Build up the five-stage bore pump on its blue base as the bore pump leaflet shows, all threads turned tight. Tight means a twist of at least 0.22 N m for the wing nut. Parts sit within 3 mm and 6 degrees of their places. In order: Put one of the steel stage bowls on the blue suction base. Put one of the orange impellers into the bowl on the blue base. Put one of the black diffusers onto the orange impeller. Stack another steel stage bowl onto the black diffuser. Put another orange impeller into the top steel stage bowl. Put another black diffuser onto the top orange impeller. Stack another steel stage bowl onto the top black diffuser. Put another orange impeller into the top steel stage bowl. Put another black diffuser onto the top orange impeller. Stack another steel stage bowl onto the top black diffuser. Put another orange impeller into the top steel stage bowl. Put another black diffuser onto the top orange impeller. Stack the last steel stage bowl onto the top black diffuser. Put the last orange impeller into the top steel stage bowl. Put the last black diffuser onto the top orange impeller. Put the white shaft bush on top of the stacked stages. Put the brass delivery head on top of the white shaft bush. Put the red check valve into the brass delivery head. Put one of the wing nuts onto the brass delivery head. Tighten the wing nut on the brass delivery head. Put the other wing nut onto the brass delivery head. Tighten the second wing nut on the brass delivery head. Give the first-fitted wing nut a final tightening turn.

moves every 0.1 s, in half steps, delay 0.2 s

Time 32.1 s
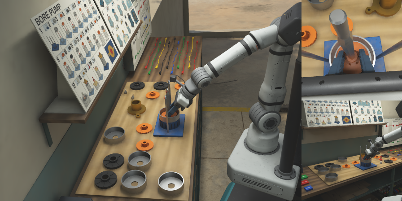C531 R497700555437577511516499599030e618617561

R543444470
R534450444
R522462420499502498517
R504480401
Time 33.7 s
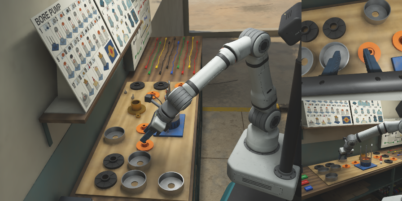C531 R468694507438577515522499598047e584620545

R400528476500502503500
R408534480500502503500
R420536485
R444536492
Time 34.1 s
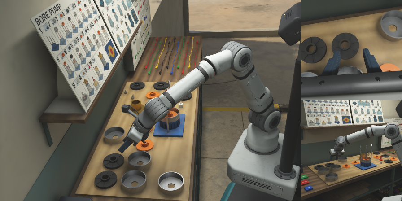C531 R447700502438577516524499597047e565629536

R469532497
R487518500
R497506503500502500500
hold
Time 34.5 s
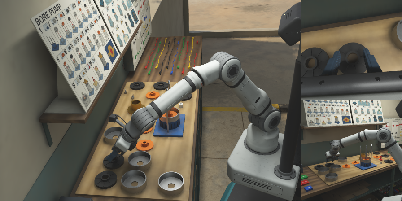C531 R437708500438577516524499597047e554636531

R502500499500500500500
hold
R501508502
R501516502
R501520502
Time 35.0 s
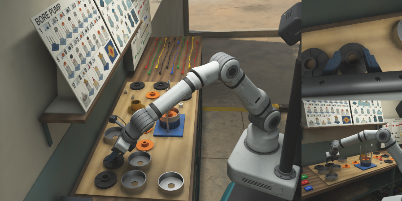C531 R437708500438577517524499597047e553637531

R502516499
R502510499
hold
hold
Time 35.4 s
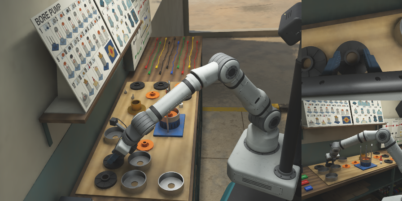C531 R437712500438577516524499597047e553637531

R501498502500500500460
R501500502500500500460
R500500500500500500460
R500500500500500500462
